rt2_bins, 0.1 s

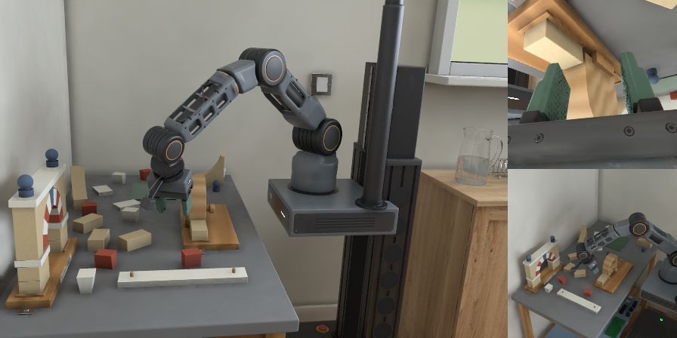R 485 218 106, -14 -38 -91, 94 -35 0, 54. Base. Camera 504 1375 510, -18 -95 -25, -98 17 5

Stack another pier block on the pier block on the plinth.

0 142 129 126 132 125 110 109 128 128 128
